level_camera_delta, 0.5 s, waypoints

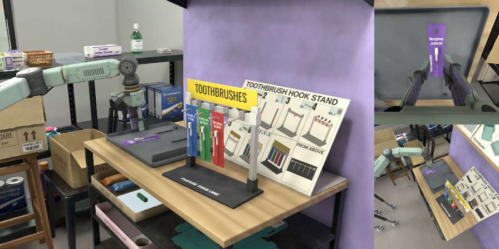R -197 439 1428, 11 99 8, -58 0 82, 30. Base. Camera 1350, 0 29 96, 100 0 0

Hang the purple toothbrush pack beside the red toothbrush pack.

R505544503 B500500500
